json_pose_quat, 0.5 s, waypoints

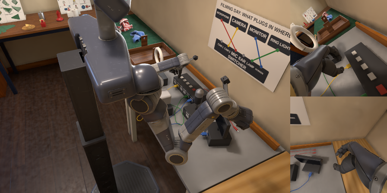R 443 -330 362, 24 35 -90, 82 -57 0, 29, tips 15 25 124, 23 69 126, 6 69 125, -10 40 66, -21 39 60. L 559 292 149, 14 2 -99, -6 -100 -3, 28, tips 15 -25 124, 24 -68 125, 6 -69 125, -10 -41 66, -22 -39 60. Base. Camera -131 -706 1011, 30 68 -67, 91 -41 -1
{"right": {"position": [0.443, -0.330, 0.362], "rotation": [0.103, -0.865, -0.452, -0.194], "gripper": 0.029, "thumb": [0.015, 0.025, 0.124], "index": [0.023, 0.069, 0.126], "middle": [0.006, 0.069, 0.125], "ring": [-0.010, 0.040, 0.066], "little": [-0.021, 0.039, 0.060]}, "left": {"position": [0.559, 0.292, 0.149], "rotation": [0.012, -0.997, 0.030, -0.070], "gripper": 0.028, "thumb": [0.015, -0.025, 0.124], "index": [0.024, -0.068, 0.125], "middle": [0.006, -0.069, 0.125], "ring": [-0.010, -0.041, 0.066], "little": [-0.022, -0.039, 0.060]}, "base": [0.000, 0.000, 0.000]}

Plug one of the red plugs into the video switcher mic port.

{"left": {"position": [0.569, 0.249, 0.169], "rotation": [-0.008, -0.975, 0.198, -0.102], "gripper": 0.026, "thumb": [0.014, -0.025, 0.125], "index": [0.024, -0.067, 0.125], "middle": [0.007, -0.068, 0.125], "little": [-0.021, -0.039, 0.059]}}
